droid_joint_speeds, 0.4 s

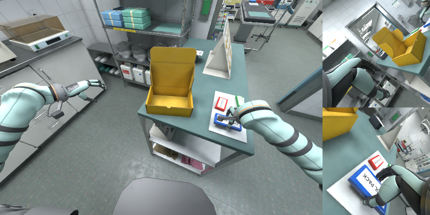R joints 33 55 -25 132 77 -131 113, 445 -266 906, -2 -8 -100, 96 -29 0, 52, tips 13 5 104, 17 70 105, 3 70 105. L joints 3 61 20 122 103 -59 0, 460 326 1012, 41 -29 -87, -71 50 -50, 56, tips 13 -5 105, 18 -73 105, 3 -73 105. Torso joints 227. Base. Camera 148 9 1344, 62 8 -78, 11 -99 -2

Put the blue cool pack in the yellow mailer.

[0.79, -0.15, -0.13, -0.16, 0.77, -0.41, 0.12, 0.54, 0.000, 0.000, 0.000, 0.000, 0.000, 0.000, 0.000, 0.000, 0.000, 0.00, 0.00, 0.00, 0.01, 0.00, 0.00, 0.00, 0.31, 0.000, 0.000, 0.000, 0.000, 0.000, 0.000, 0.000, 0.000, 0.000, 0.001, 0.000, 0.000, 0.000]
